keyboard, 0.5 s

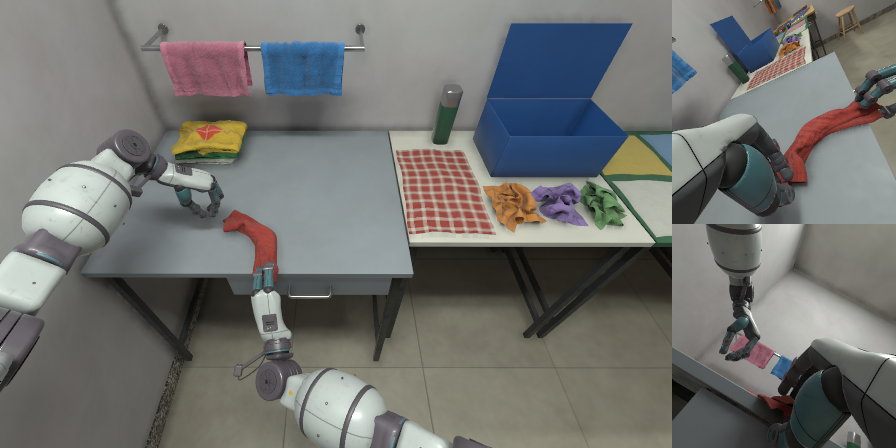R -186 759 470, -13 31 94, -5 -95 31, 41, tips 21 26 153, 30 88 154, 6 87 155. L -367 669 637, -1 100 0, -91 -1 -42, 4, tips 21 -46 153, 30 -70 154, 6 -70 154. Base. Head 0 49. Camera 1542, 0 75 66, 100 0 0

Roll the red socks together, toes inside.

R> r3 s4 x15 thumb 0 6 0 index 0 -6 0 middle 0 -8 0
